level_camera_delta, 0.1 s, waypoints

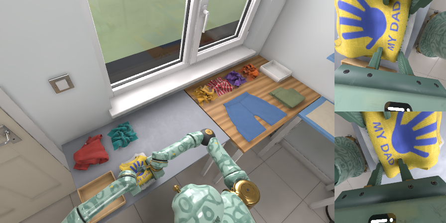R -41 987 337, -22 98 3, -54 -15 83, 39. L -122 988 274, 4 98 21, 57 15 -81, 39. Base. Camera 1049, 4 79 61, 100 -5 0

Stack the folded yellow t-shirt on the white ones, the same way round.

R499500502500501499499 L499500502500500500499 B500500500
